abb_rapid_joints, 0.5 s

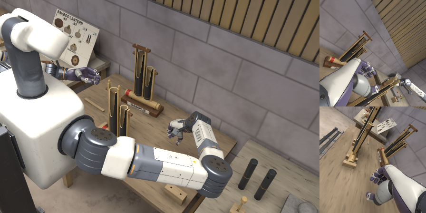R joints 67 53 -85 91 102 -47 -44, 547 -201 190, 0 1 -100, 34 94 1, 34, tips 15 22 124, 21 71 125, 4 71 125, -13 72 122, -28 74 109. L joints 37 80 -71 105 25 37 129, 476 247 335, -2 -100 -4, -100 2 1, 30, tips 15 -24 125, 21 -69 125, 3 -69 125, -12 -69 122, -28 -72 110. Torso joints 767. Base. Camera -249 -607 1133, 64 41 -65, 61 -79 10
T_ROB_R: MoveAbsJ [66.9,53.3,-85.2,91.0,102.2,-46.7,-44.4], vmax, fine, tool0;
T_ROB_R: g_MoveTo 34.3;
T_ROB_R: Set_thumb [14.5,22.1,124.4];
T_ROB_R: Set_index [21.1,71.3,125.5];
T_ROB_R: Set_middle [3.7,71.5,125.3];
T_ROB_R: Set_ring [-12.5,71.5,122.1];
T_ROB_R: Set_little [-27.8,74.1,109.2];
T_ROB_L: MoveAbsJ [37.0,80.1,-70.5,104.9,25.1,36.8,128.6], vmax, fine, tool0;
T_ROB_L: g_MoveTo 29.6;
T_ROB_L: Set_thumb [14.7,-24.3,124.6];
T_ROB_L: Set_index [21.4,-68.5,125.0];
T_ROB_L: Set_middle [3.4,-69.4,125.3];
T_ROB_L: Set_ring [-12.3,-69.1,121.9];
T_ROB_L: Set_little [-28.0,-71.6,109.6];
Set_torso [766.7];
Set_base [0.0,0.0,0.0];

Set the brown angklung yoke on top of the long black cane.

T_ROB_R: MoveAbsJ [58.2,46.0,-79.3,61.0,117.6,-63.3,-91.1], vmax, fine, tool0;
T_ROB_R: g_MoveTo 34.0;
T_ROB_R: Set_thumb [14.7,21.9,124.4];
T_ROB_R: Set_index [21.1,71.4,125.4];
T_ROB_R: Set_little [-27.7,74.3,109.2];
T_ROB_L: MoveAbsJ [37.0,80.2,-70.5,105.0,25.1,36.8,128.6], vmax, fine, tool0;
T_ROB_L: g_MoveTo 30.0;
T_ROB_L: Set_thumb [14.9,-25.0,124.2];
T_ROB_L: Set_index [21.4,-68.6,125.0];
T_ROB_L: Set_middle [3.4,-69.3,125.3];
T_ROB_L: Set_ring [-12.4,-69.6,122.0];
T_ROB_L: Set_little [-28.0,-72.1,109.5];
Set_torso [765.8];
Set_base [0.0,-0.1,0.0];
